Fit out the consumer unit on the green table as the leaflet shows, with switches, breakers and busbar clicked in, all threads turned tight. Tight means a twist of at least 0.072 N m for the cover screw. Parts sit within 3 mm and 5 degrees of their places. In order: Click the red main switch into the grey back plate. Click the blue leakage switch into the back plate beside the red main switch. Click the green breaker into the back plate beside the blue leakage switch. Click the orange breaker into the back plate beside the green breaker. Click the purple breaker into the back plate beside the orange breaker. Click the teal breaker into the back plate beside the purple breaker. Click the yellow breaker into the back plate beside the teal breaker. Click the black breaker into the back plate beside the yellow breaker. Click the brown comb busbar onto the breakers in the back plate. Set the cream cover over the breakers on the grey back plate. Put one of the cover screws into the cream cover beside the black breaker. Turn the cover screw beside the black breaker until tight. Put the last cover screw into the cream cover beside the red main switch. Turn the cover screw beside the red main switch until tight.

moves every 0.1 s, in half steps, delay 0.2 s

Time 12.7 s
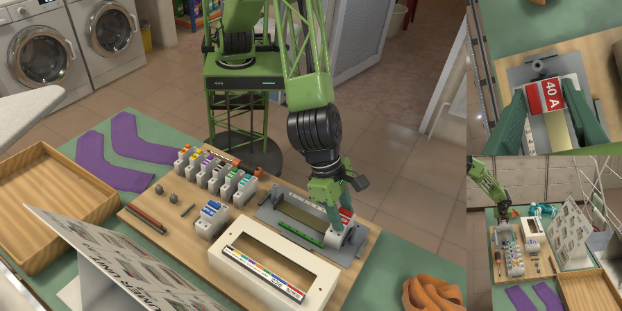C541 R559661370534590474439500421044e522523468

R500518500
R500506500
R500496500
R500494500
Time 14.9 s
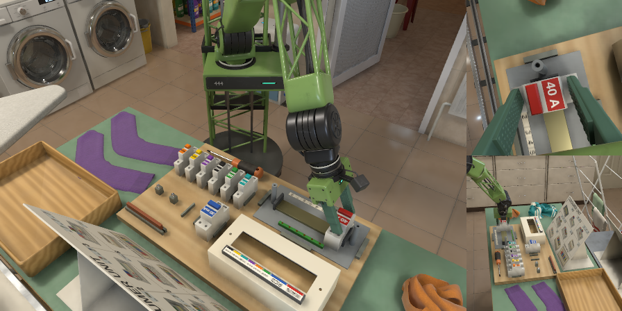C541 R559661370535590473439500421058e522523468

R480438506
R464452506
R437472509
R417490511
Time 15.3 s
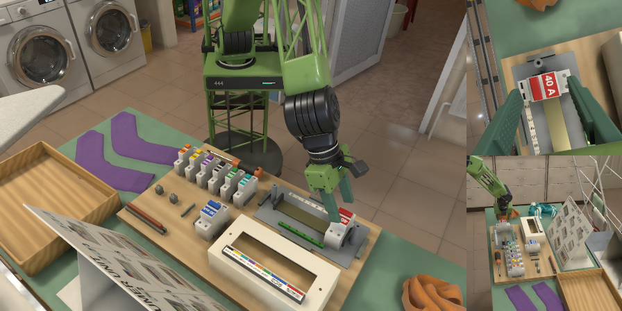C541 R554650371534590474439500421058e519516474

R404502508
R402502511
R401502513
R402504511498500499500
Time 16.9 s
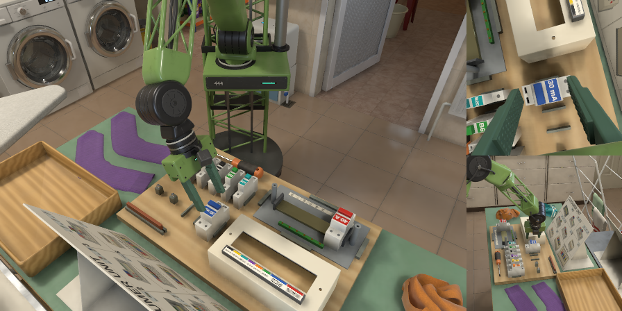C541 R484651379535590473439500421058e477513478

R499514502
R499532502
R500540500
R500538500
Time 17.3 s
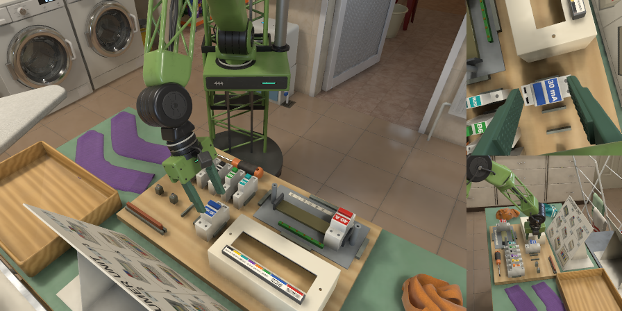C541 R484654380535590473439500421058e477515476

R500534500
R500530500
R500516500
hold
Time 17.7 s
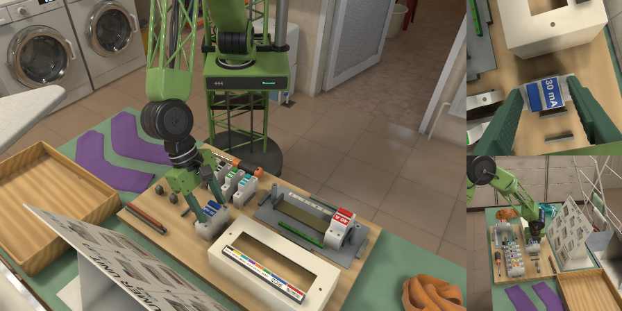C541 R484662380535590473439500421058e476519472

hold
R502500501500500500460
R502500501500500500460
R500500500500500500460
R500500500500500500460
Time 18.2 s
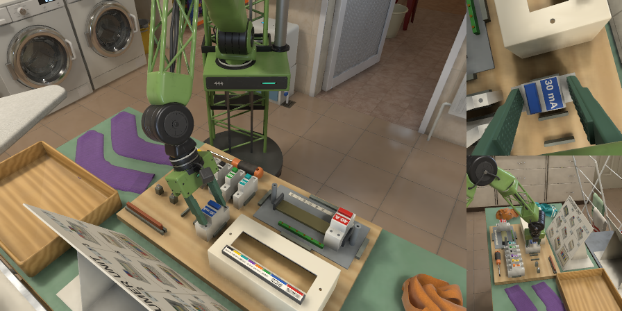C541 R484663380535590473439500421055e476519472

R500500500500500500490
R500500500500500500490
R500500500500500500490
hold
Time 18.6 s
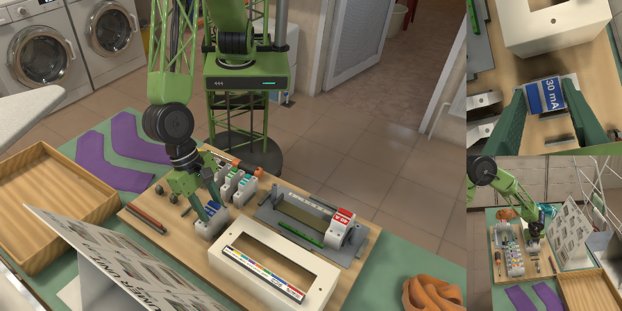C541 R484663380535590473439500421044e477519472

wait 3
R500474500
R500446500
R499418502
R500406500
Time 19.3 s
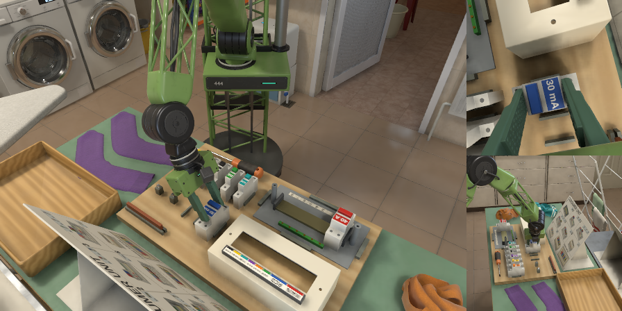C541 R484659380535590473439500421044e477516475

R504406500
R514420499
R539450498
R565474497
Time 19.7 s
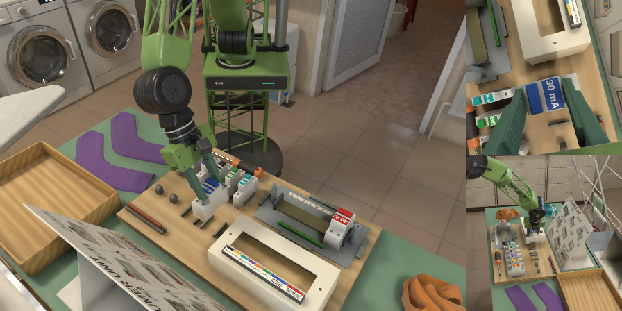C541 R485641380534590473439500421044e479509483

R588492497
R599498499
R603498499
R603498496
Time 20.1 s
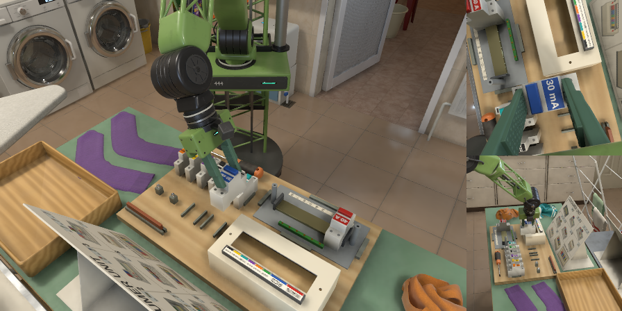C541 R501634379534590473439500421044e490505486

R603500496
R604500497
R604498497
R602502498
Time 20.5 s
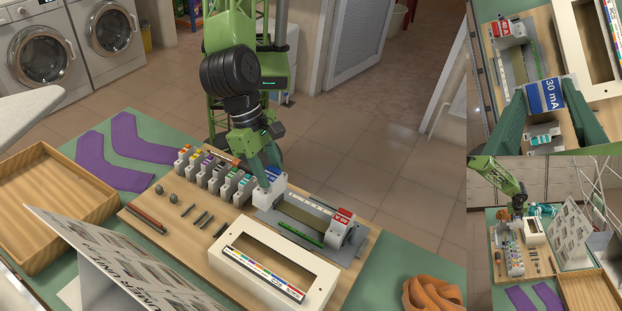C541 R524635379534590473439500421044e502505485

R588516497
R572534497
R547560496
R525576494
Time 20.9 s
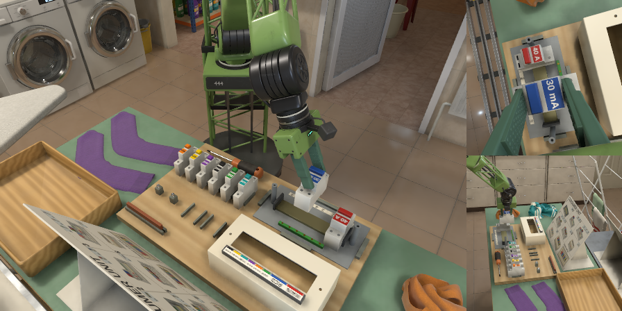C541 R545637378534590473439500421044e514508483

R512570496
R507548497
R501522498
hold
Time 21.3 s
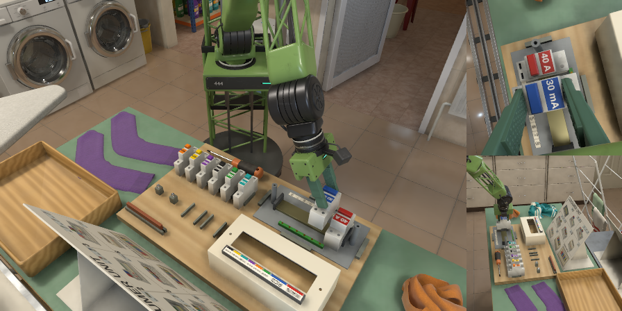C541 R550651377535590473439500421044e516514476

R499498502
hold
R500502500
R504510498
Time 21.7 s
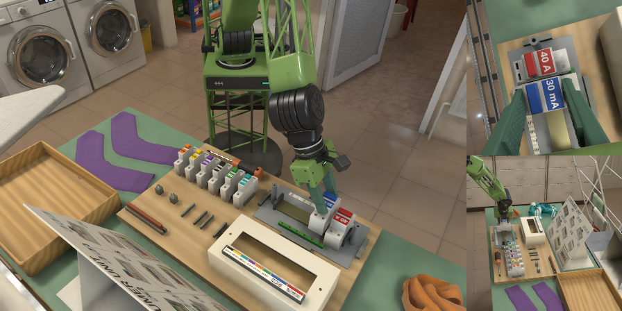C541 R550654377535590473439500421044e517515475

R508520495
R507526497502502501500
R503524499
R500520500
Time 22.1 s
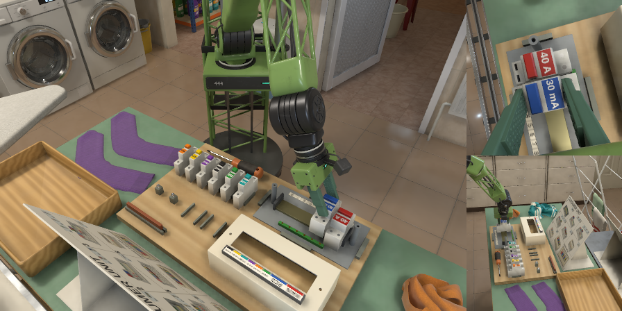C541 R552657376534590473439500421044e518518472

R500518500
R499518502
R500522500
R500524500
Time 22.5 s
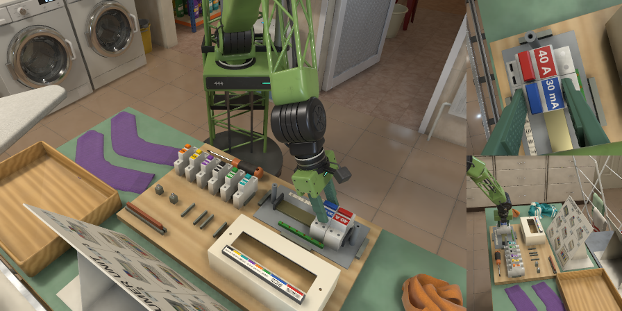C541 R552661376534590473438500421044e518519471

R500520500
R500510500
R500498500
R500496500
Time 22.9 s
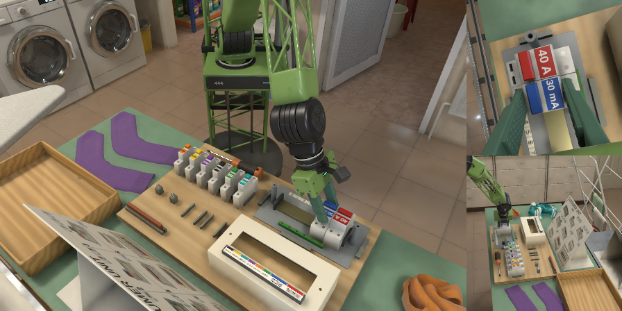C541 R552661376534590473438500421044e518519471

hold
hold
R500498500500500500500
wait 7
R500500500500500500514
hold
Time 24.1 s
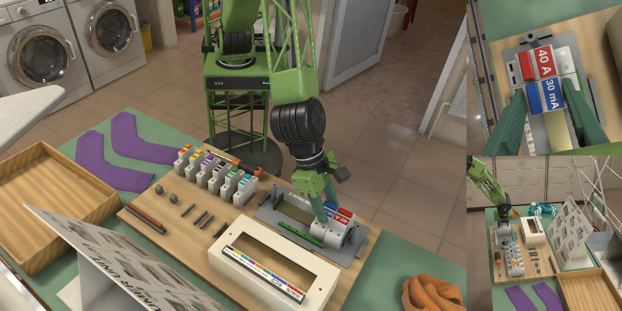C541 R552661376534590473438500421044e518519471

hold
hold
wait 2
R498474503502500501500
R491450507
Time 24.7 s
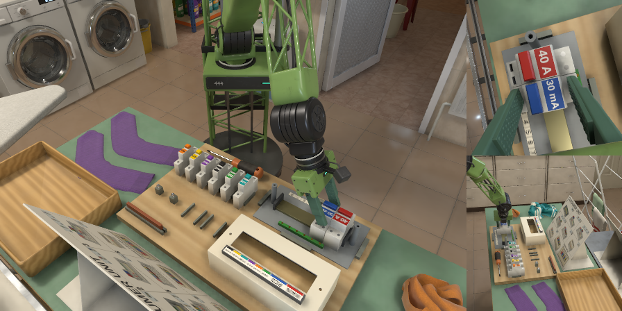C541 R552661376534590473438500421058e518519471

R480440514
R465452519
R444472534
R426492546
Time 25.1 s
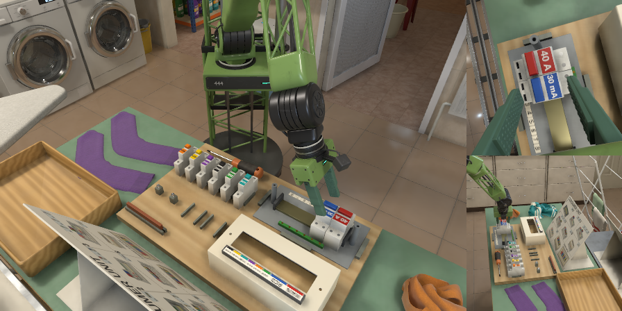C541 R548651378534590473438500421058e515512478

R416502550
R415504552
R415504552502500501500
R414504551
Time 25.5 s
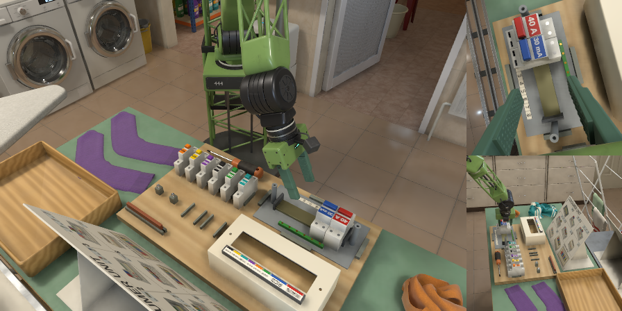C541 R534649387534590473438500421058e507507482

R412506552
R412506552
R416504550
R423504547502498501500
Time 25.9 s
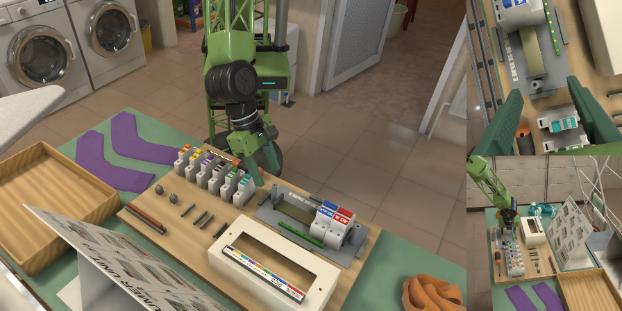C541 R515650398534590473438500421058e496503488

R438504537
R457502525501500503500
R480502514
hold
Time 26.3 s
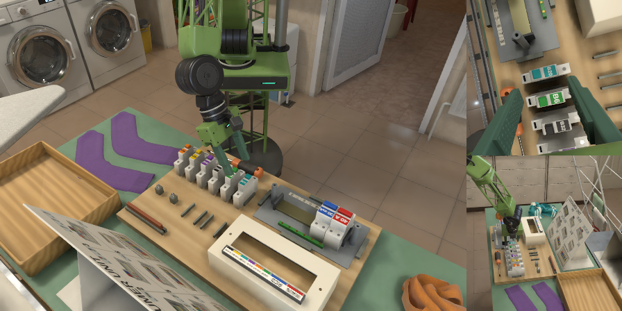C541 R497651409534590474439500421058e485500493

hold
R500500500
hold
R500508500
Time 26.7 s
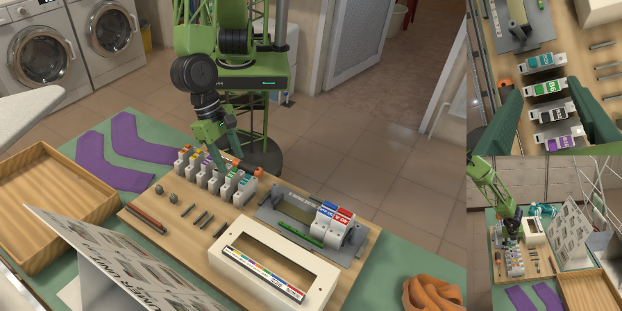C541 R496651410533591474439500421058e485500493

R498524499
R498536499
R500540500
R500538500
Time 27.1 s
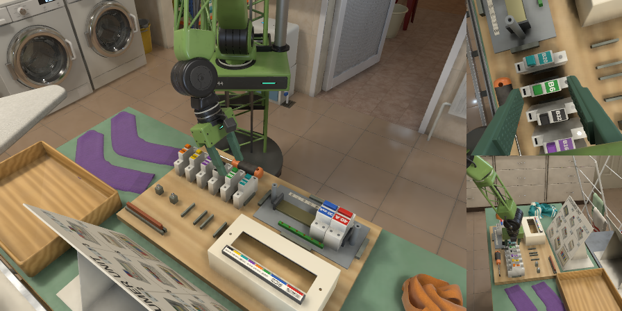C541 R495655410533591474439500421058e484502490

R498534499
R500522500501500498500
hold
R500502500
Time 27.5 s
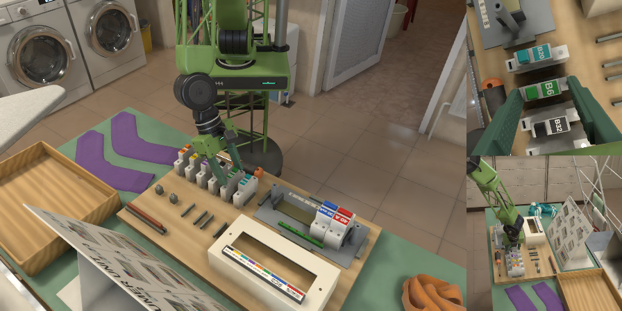C541 R495662410533591474439500421058e483506485

R500500500500500500460
R500500500500500500460
R500500500500500500460
R500500500500500500460
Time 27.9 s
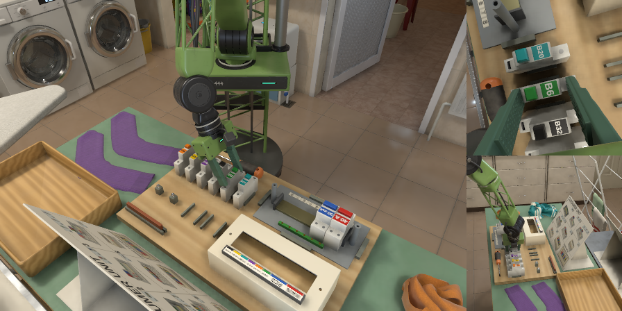C541 R495663410533591475439500421044e483506485

R500500500500500500490
R500500500500500500490
R500500500500500500490
hold
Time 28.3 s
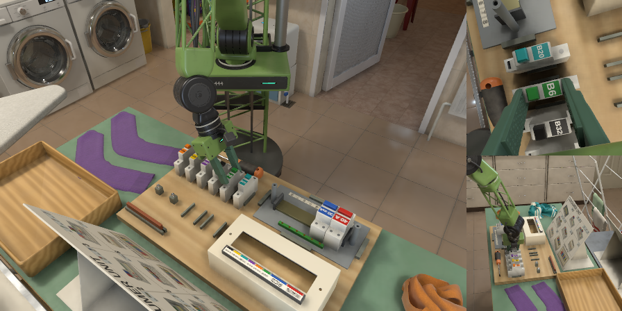C541 R495663410533591475439500421044e483506485

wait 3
R500474500
R500444500
R501418503
R501406498
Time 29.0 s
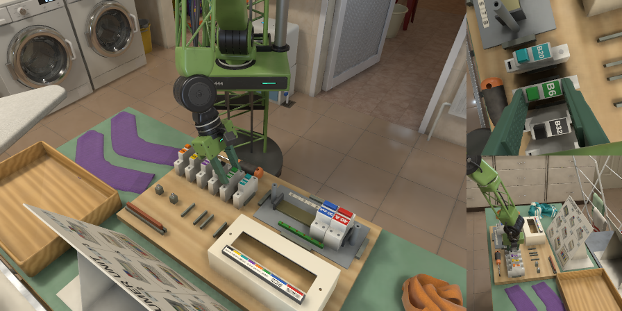C541 R495659410534591475439500421044e484503489

R505408496
R514424492
R536452479
R557476467
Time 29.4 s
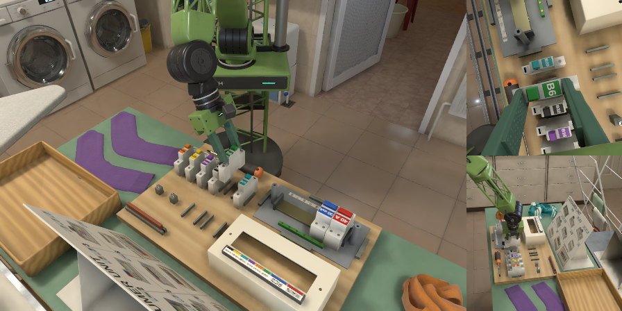C541 R496640409533591474439500421044e486494501

R576492455
R586498449500500500500
R590498447
R590500447
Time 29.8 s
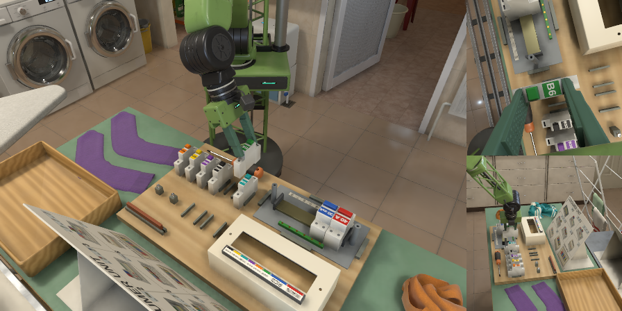C541 R510635401533591475439501421044e495496498

R592500448
R588502450
R578518456
R565534462
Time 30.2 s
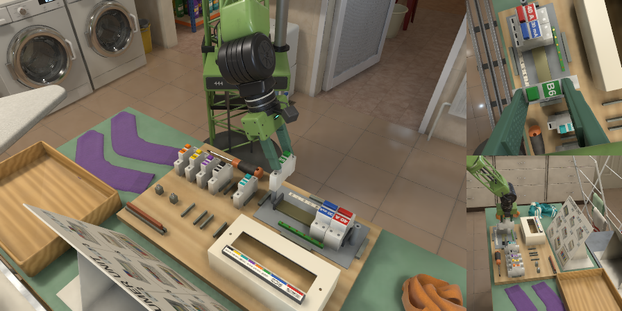C541 R530635390533591475439501421044e506501491

R544560473
R524578484
R510572492
R504550498
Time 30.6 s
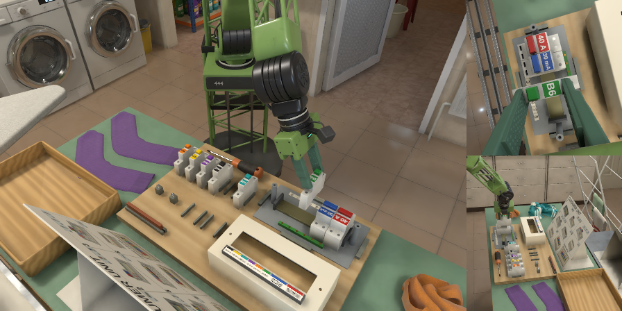C541 R543645382533591475439501421044e513509481

R500522500
R500508500
hold
hold
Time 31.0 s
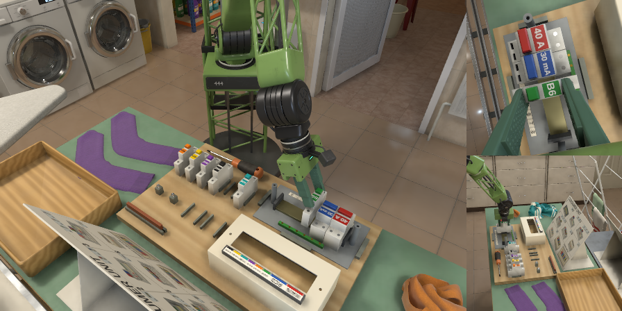C541 R544654381533591475439500421044e513513477

R505508499
R508520498502500501500
R507528497
R501526498
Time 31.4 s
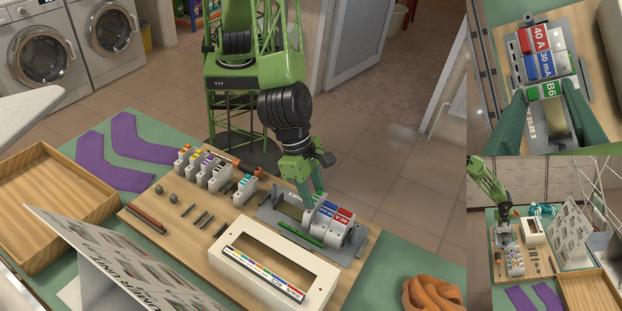C541 R545657381533591475439501421044e514514475

R500522500
R500520500
R499518502
R500520500
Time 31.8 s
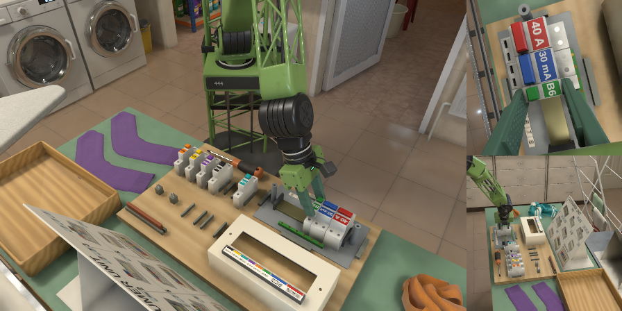C541 R545661381533591475439500421044e515517473

R500522500
R500520500
R500508500
R500498500
R500496500
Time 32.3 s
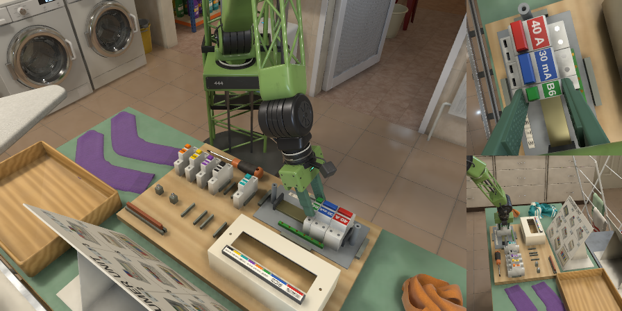C541 R545661381533591475439500421044e515517473

hold
hold
R500500500500500500500
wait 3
R500500500500500500514
hold
hold
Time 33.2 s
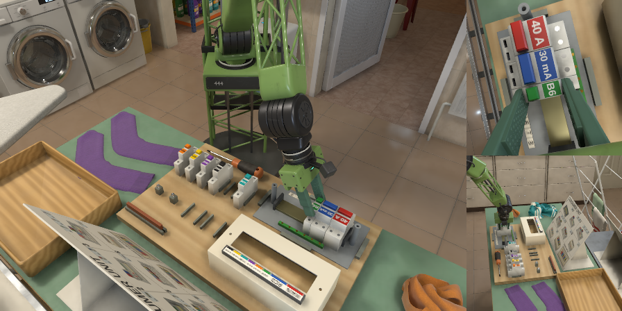C541 R545661381533591475439500421044e515517473

hold
hold
hold
R496474502502500501500
R492448505
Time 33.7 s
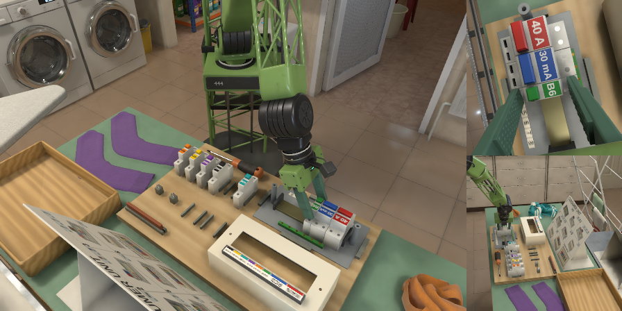C541 R545661381533591475439500421058e515517473

R480440514
R465452523
R445472537
R430488547
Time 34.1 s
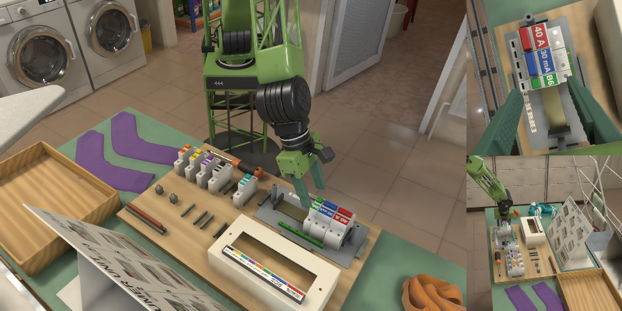C541 R541650384533591475439500421058e511510480

R420500552
R415502556
R415504556
R416504554
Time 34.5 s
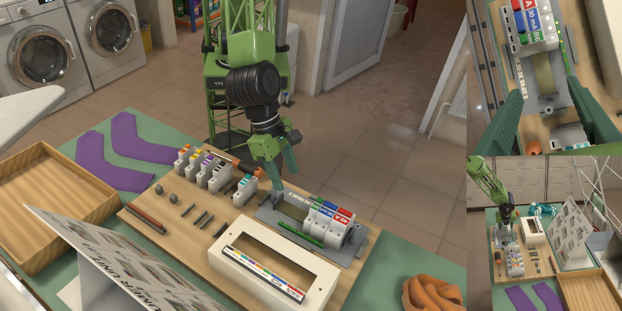C541 R526649394533591475439500421058e504505485

R415502556
R415504556
R415502556
R416502554501500503500
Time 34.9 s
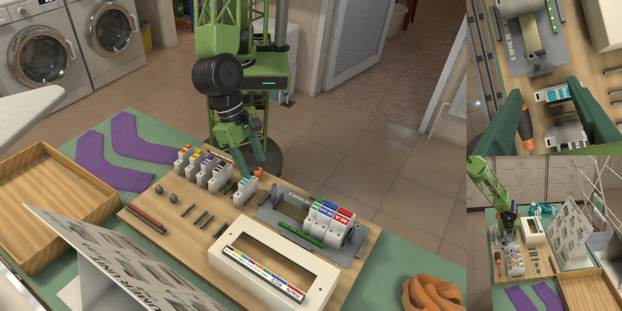C541 R507649406533591475439500421058e493500491

R416504554
R418504555
R415502556
R416504554
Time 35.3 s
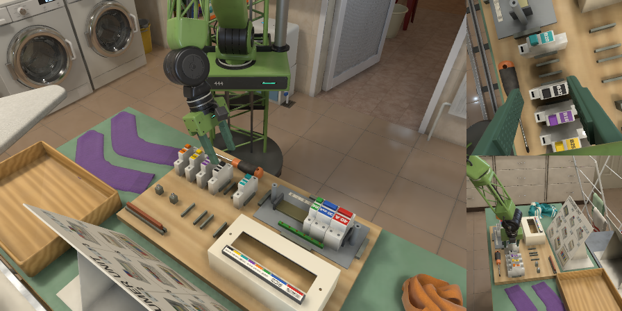C541 R486650420532591475439500421058e479496499

R419504554
R423502550
R440502541502498501500
R460502527
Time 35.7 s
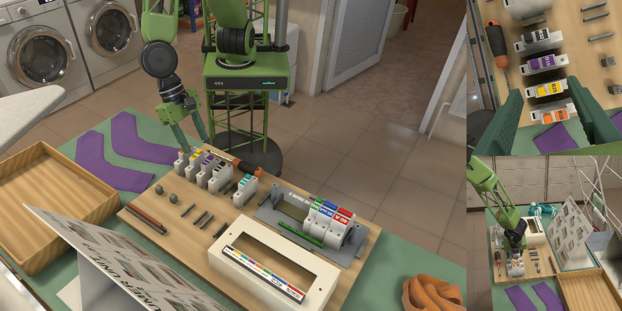C541 R468650432532591475439500421058e468494505

R479502511
R493500503
hold
hold
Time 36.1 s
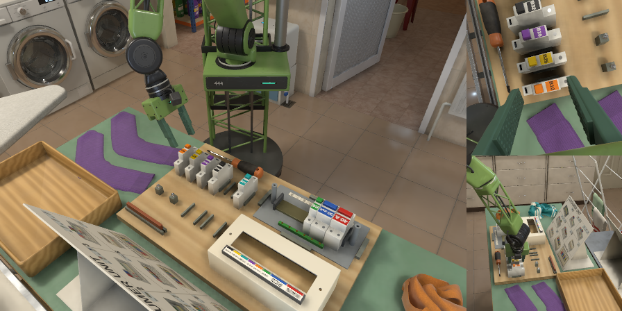C541 R462651436532592476439500420058e465494507

R500516500
R500532500
R501540498
R500540500500502500500
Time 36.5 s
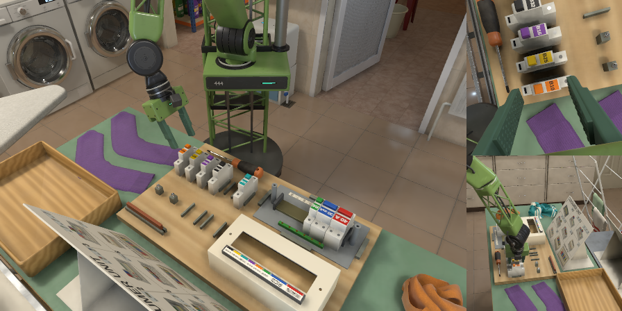C541 R462653436532592476439500421058e464495506

R500538500
R500530500
R500516500
hold
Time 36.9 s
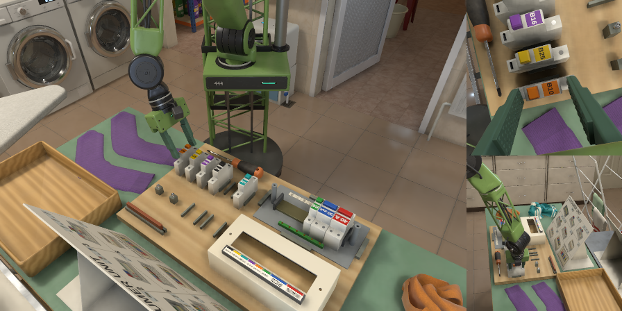C541 R462661436532592476439500421058e462499500

hold
R500500500502500501460
R500500500502500501460
R500500500499500502460
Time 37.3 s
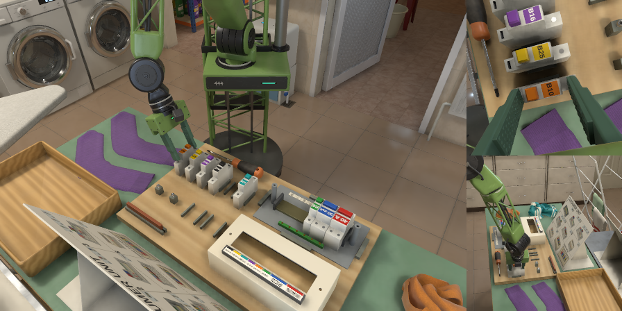C541 R462663436532592476439500421058e461501498

R500500500499500502460
R500500500500500500490
R500500500500500500490
R500500500500500500490
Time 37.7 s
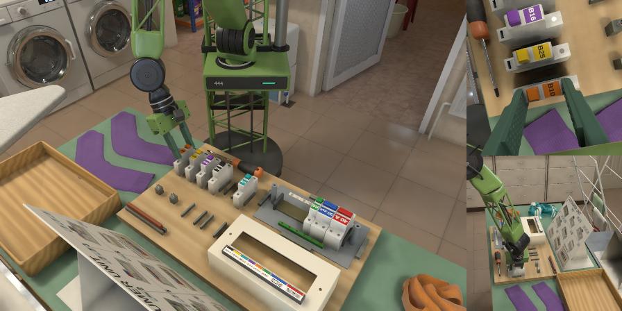C541 R462663436531592476439500421044e461501498

hold
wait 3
R500474500
R500444500
R500416500
